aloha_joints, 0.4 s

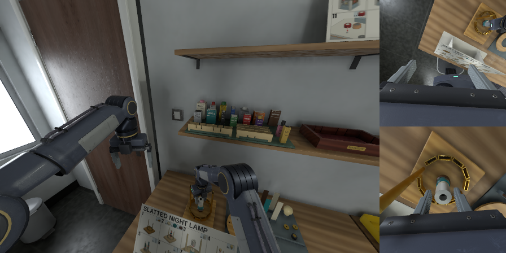R joints -22 60 -19 73 -5 52 -3, 574 -97 872, 0 0 -100, 31 -95 0, 46. L joints -20 19 1 63 -20 105 17, 457 186 1260, 0 0 -100, 0 -100 0, 110. Torso joints 542. Base. Camera 66 -4 1590, 91 -5 -41, -5 -100 0
[-0.350, 0.338, 0.018, 1.094, -0.344, 1.825, 0.299, 1.00, -0.375, 1.049, -0.324, 1.281, -0.081, 0.904, -0.059, 0.42, 0.542, 0.000, 0.000, 0.000]

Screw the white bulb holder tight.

[-0.350, 0.338, 0.018, 1.094, -0.343, 1.825, 0.299, 1.00, -0.285, 1.030, -0.162, 1.280, -0.258, 0.921, -0.624, 0.35, 0.542, 0.000, 0.000, 0.001]
